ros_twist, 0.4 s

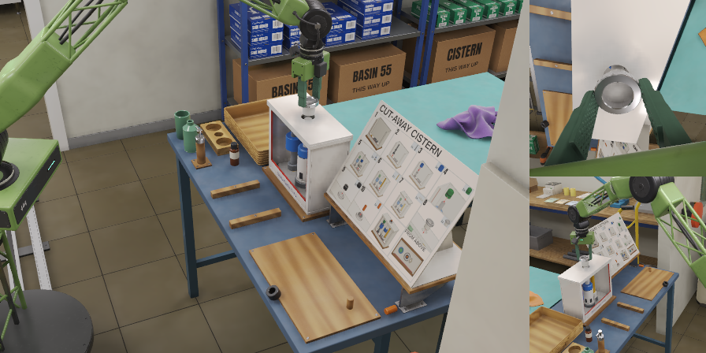R 943 232 1082, 0 0 -100, 61 80 0, 52. Base. Camera 961 -1389 1908, -7 83 -56, 100 9 0

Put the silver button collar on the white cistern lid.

twist: {linear: {x: -0.001, y: 0.000, z: -0.011}, angular: {x: 0.00, y: 0.01, z: 0.00}}
gripper: {position: 0.042}
cmd_vel: {linear: {x: 0.000, y: 0.000}, angular: {z: 0.000}}
